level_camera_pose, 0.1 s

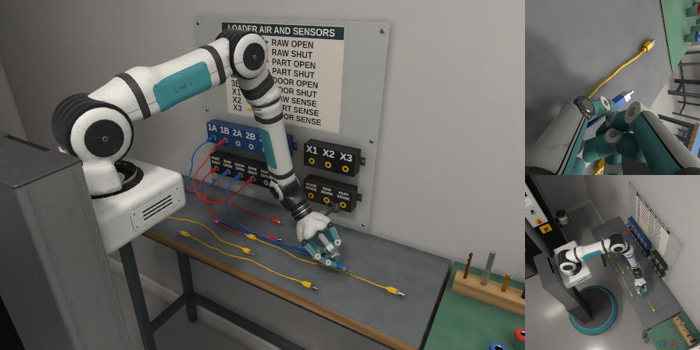R 176 722 857, 53 70 -48, -48 -23 -85, 12, tips 0 -6 145, -14 4 120, 15 22 108, -4 7 148, 20 7 92. Base. Camera 1646, -2 46 89, 100 4 0
R544681464553570452452477415012t500500500i500500500m500500500r500500500l500500500 B500500500

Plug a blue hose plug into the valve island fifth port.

R544680457547570447444478420000t500507495i499501498r505486492l500500502
